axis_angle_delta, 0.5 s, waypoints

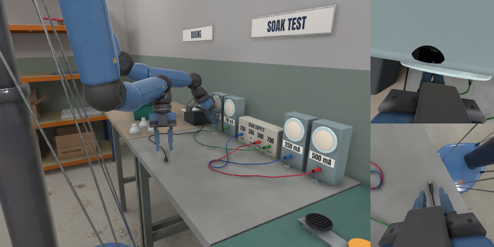R 320 -24 49, -10 -27 -96, -93 36 0, 35. L 658 173 48, 46 -1 -89, -2 -100 0, 11. Base. Camera 11 -802 392, 43 85 -29, 89 -46 -2

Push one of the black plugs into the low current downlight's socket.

right position: 0.3 0.0 -0.2; rotation: 0.06 1.00 0.01 0.2
left position: 0.0 0.0 0.1; rotation: 0.40 -0.66 -0.64 0.5; gripper: 0.0
base: 0.1 0.0 -0.1
